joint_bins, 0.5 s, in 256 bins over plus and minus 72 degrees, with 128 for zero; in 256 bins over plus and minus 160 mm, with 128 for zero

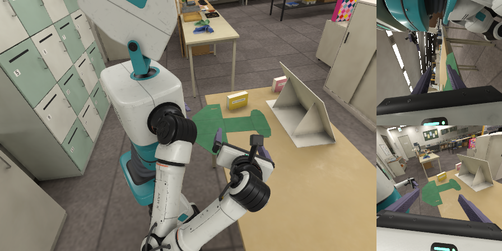R joints -41 30 86 139 -46 91 -20, 230 -307 314, 58 72 -38, 64 -69 -33, 128. L joints -9 32 7 87 119 -101 5, 307 201 72, -6 -100 -3, -22 4 -97, 50. Torso joints 376. Base. Camera -99 -632 776, 33 69 -65, 85 -51 -11

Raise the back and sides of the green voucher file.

128 128 128 128 128 128 128 255 135 129 113 97 128 123 81 100 128 128 128 128
